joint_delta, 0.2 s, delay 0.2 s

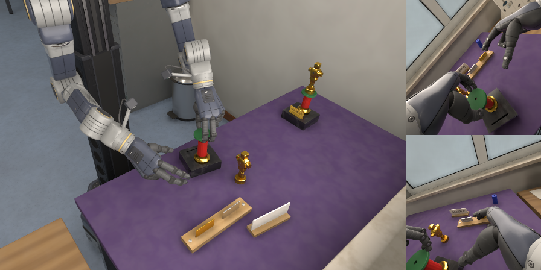R joints 20 -12 -6 108 44 -49 14, 470 -147 140, 35 74 -57, 91 -42 0, 96, tips 15 -12 123, 23 105 124, 6 107 125, -10 40 66, -21 39 60. L joints 9 19 -45 106 6 -84 13, 439 -2 150, -1 1 -100, -89 46 2, 50, tips 16 -13 125, 24 -78 126, 6 -79 125, -10 -43 56, -22 -42 51. Torso joints 665. Base. Camera 910 -579 774, -48 59 -65, 75 66 5

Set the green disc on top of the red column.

Rt500500500i500499501m500500500r500500500l500500500 L505488498491494517493485t501485498i498508499m500507499r500500500l501501500 B500500500
